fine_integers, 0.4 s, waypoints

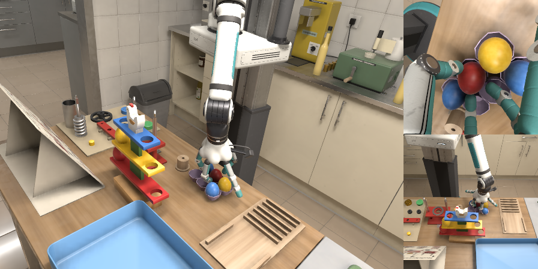R 363 414 48, -17 -10 -98, 95 -29 -13, 45, tips 0 -30 146, 112 -36 130, 18 25 147, -18 24 146, -113 -37 129. Base. Camera 876 994 657, -52 -68 -52, -83 56 9
36305,41433,4818,-24862,-18575,3039,4473,0,-3022,14633,11180,-3606,13027,1816,2478,14697,-1778,2435,14630,-11326,-3672,12879,0,0,0

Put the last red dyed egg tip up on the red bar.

36360,41499,4311,-24900,-18598,3122,2015,0,-2254,14607,11343,-3650,12939,1303,1768,14588,-1334,1847,14592,-11286,-3680,12919,-21,14,1
